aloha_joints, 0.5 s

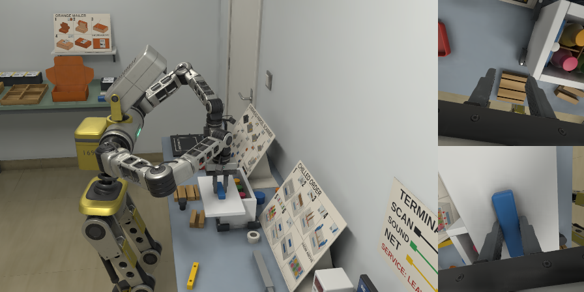R joints 98 48 -85 101 -83 100 -46, 446 -219 193, 0 -1 -100, -99 -16 0, 25. L joints 126 28 -119 103 119 -74 74, 419 102 192, 1 -1 -100, 18 -98 1, 46. Torso joints 425. Base. Camera 426 -1557 1019, 1 90 -44, 100 0 3
[2.192, 0.490, -2.073, 1.804, 2.072, -1.291, 1.283, 0.41, 1.717, 0.844, -1.489, 1.756, -1.444, 1.748, -0.803, 0.23, 0.425, 0.000, 0.000, 0.000]

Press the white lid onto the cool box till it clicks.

[2.307, 0.979, -2.146, 2.053, 1.945, -1.453, 1.112, 0.41, 1.724, 0.577, -1.486, 1.746, -1.416, 1.715, -0.547, 0.00, 0.424, 0.000, 0.000, 0.000]
